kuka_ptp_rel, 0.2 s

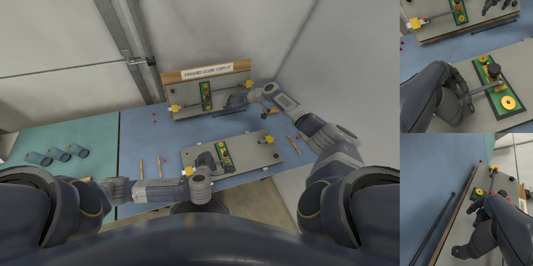R joints 39 63 -86 47 118 -54 -130, 638 -186 78, 57 14 -81, -25 97 0, 49, tips 15 3 125, 15 91 125, 6 44 74, -10 40 66, -21 39 60. L joints 40 20 -125 109 -25 -86 113, 295 -65 64, 11 -41 -91, -96 -29 1, 0, tips 18 -36 106, 19 -55 109, 7 -44 67, -10 -41 60, -21 -40 54. Torso joints 698. Base. Head 0 60. Camera 100 -1 692, 50 0 -87, 0 -100 0

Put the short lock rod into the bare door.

R: PTP_REL {A1 -0.08, A2 0.01, A3 0.02, A4 -0.10, A5 0.02, A6 -0.01, A7 -0.02}
R: GRIP(49.1)
L: PTP_REL {A1 -0.27, A2 -0.31, A3 0.26, A4 -0.36, A5 -0.36, A6 -0.38, A7 -0.28}
